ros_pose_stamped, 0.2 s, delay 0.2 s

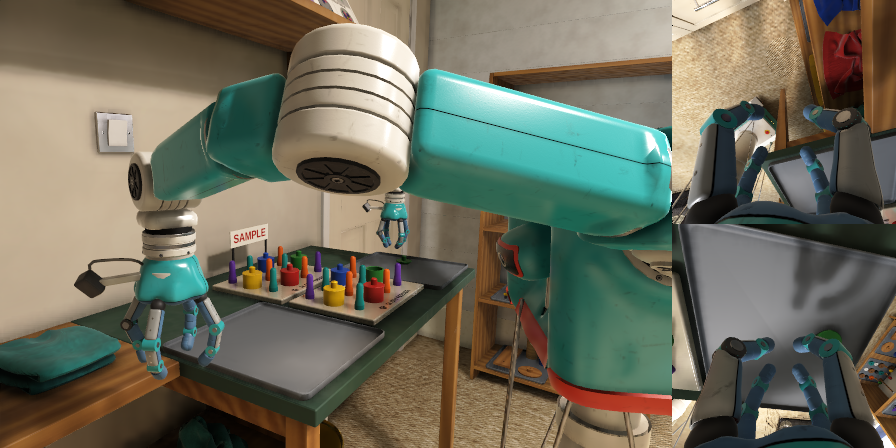R 384 -641 82, 0 0 -100, -81 -58 0, 32, tips 0 -23 123, 23 0 123, 0 23 123, -23 0 123. L 575 244 111, 0 0 -100, 99 13 0, 60, tips 0 37 123, 37 0 123, 0 -37 123, -37 0 123. Base. Camera 274 709 363, 21 -96 -16, -98 -21 1
right_pose: {position: {x: 0.3837, y: -0.6413, z: 0.0815}, orientation: {x: 0.890, y: -0.457, z: 0.001, w: 0.001}}
right_gripper: {position: 0.0325}
right_thumb: {thumb_x: 0.0000, thumb_y: -0.0230, thumb_z: 0.1230}
right_index: {index_x: 0.0226, index_y: 0.0000, index_z: 0.1232}
right_middle: {middle_x: 0.0000, middle_y: 0.0228, middle_z: 0.1233}
right_ring: {ring_x: -0.0227, ring_y: 0.0000, ring_z: 0.1230}
left_pose: {position: {x: 0.5754, y: 0.2444, z: 0.1115}, orientation: {x: -0.659, y: -0.752, z: -0.003, w: 0.000}}
left_gripper: {position: 0.0598}
left_thumb: {thumb_x: 0.0000, thumb_y: 0.0366, thumb_z: 0.1232}
left_index: {index_x: 0.0366, index_y: 0.0000, index_z: 0.1229}
left_middle: {middle_x: 0.0000, middle_y: -0.0366, middle_z: 0.1231}
left_ring: {ring_x: -0.0367, ring_y: 0.0000, ring_z: 0.1232}
base: {forward: 0.0000, left: 0.0000, turn_left: 0.000}

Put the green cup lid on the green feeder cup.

right_pose: {position: {x: 0.3551, y: -0.7029, z: 0.0667}, orientation: {x: 0.890, y: -0.457, z: 0.003, w: 0.002}}
right_gripper: {position: 0.0323}
right_thumb: {thumb_x: 0.0000, thumb_y: -0.0233, thumb_z: 0.1230}
right_index: {index_x: 0.0225, index_y: 0.0000, index_z: 0.1235}
right_middle: {middle_x: 0.0000, middle_y: 0.0227, middle_z: 0.1233}
right_ring: {ring_x: -0.0232, ring_y: 0.0000, ring_z: 0.1223}
left_pose: {position: {x: 0.5754, y: 0.2444, z: 0.1116}, orientation: {x: -0.659, y: -0.752, z: -0.003, w: 0.000}}
left_gripper: {position: 0.0600}
left_thumb: {thumb_x: 0.0000, thumb_y: 0.0373, thumb_z: 0.1233}
left_index: {index_x: 0.0373, index_y: 0.0000, index_z: 0.1232}
left_middle: {middle_x: 0.0000, middle_y: -0.0367, middle_z: 0.1230}
left_ring: {ring_x: -0.0367, ring_y: 0.0000, ring_z: 0.1231}
